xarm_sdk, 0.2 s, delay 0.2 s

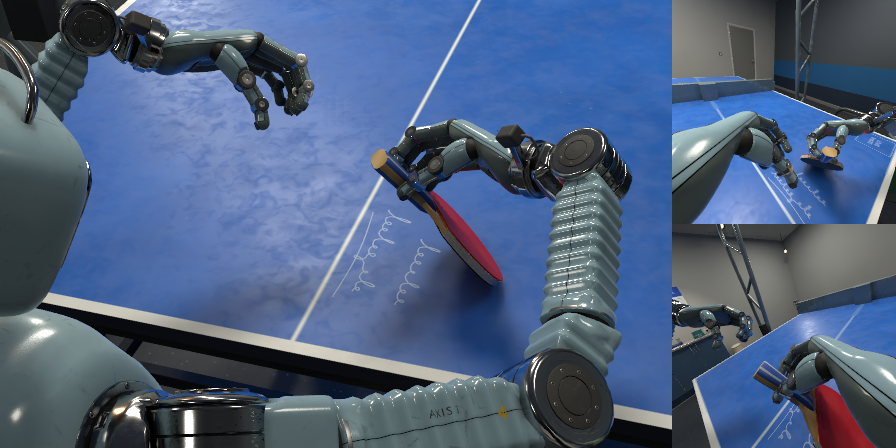R 639 -166 932, -46 72 -52, 85 53 0, 21, tips 16 72 128, 24 110 127, 7 109 127, -11 108 122, -28 107 106. L 642 -7 1013, -35 -57 -74, -87 49 5, 40, tips 16 -60 128, 25 -116 127, 6 -117 127, -11 -119 122, -28 -122 106. Camera -268 -481 1613, 72 33 -61, 35 -93 -10
right.set_servo_cartesian([638.9, -166.1, 931.8, -179.6, -58.8, 121.9])
right.set_gripper_position(166)
right.move_thumb(15.8, 72.1, 128.0)
right.move_index(24.1, 110.2, 127.2)
right.move_middle(6.7, 109.1, 126.9)
right.move_ring(-11.2, 108.4, 122.4)
right.move_little(-27.7, 107.5, 106.2)
left.set_servo_cartesian([641.7, -7.2, 1013.4, 176.5, -41.7, -116.7])
left.set_gripper_position(316)
left.move_thumb(16.3, -59.9, 127.7)
left.move_index(24.8, -116.1, 127.4)
left.move_middle(6.4, -117.0, 127.2)
left.move_ring(-11.2, -118.9, 122.3)
left.move_little(-27.6, -122.1, 105.9)

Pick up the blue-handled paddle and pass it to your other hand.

right.set_servo_cartesian([636.9, -177.0, 965.6, -179.9, -75.0, 120.7])
right.set_gripper_position(51)
right.move_thumb(17.3, 92.3, 121.3)
right.move_index(22.8, 94.6, 123.6)
right.move_middle(6.5, 101.6, 125.0)
right.move_ring(-11.1, 104.6, 121.7)
right.move_little(-27.6, 107.8, 106.2)
left.set_servo_cartesian([656.5, -30.1, 1002.4, 181.6, -53.7, -128.0])
left.set_gripper_position(326)
left.move_thumb(16.2, -60.1, 126.8)
left.move_index(24.7, -117.7, 127.4)
left.move_middle(6.4, -117.4, 127.2)
left.move_ring(-11.3, -119.3, 122.3)
left.move_little(-27.5, -122.0, 106.0)
